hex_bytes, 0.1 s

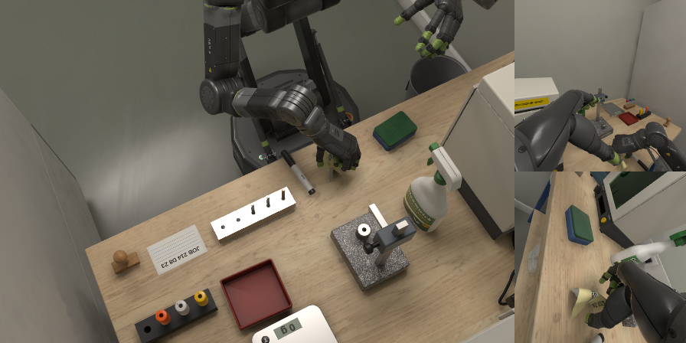R 150 1245 588, 0 96 -28, 99 -4 -15, 44, tips 15 5 124, 15 83 125, 6 44 74, -10 40 66, -21 40 59. L 276 930 730, -66 62 -42, -22 38 90, 96, tips 15 12 123, 21 -106 124, 4 -106 125, -13 -107 122, -28 -104 102. Camera 1284, -4 91 42, 100 4 0

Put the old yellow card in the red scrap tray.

8287EA8057BA7DF6D3A1D8007E2802800800800800800800800800800800800800800800800800800800000800800800800800800800800800800800800800800800
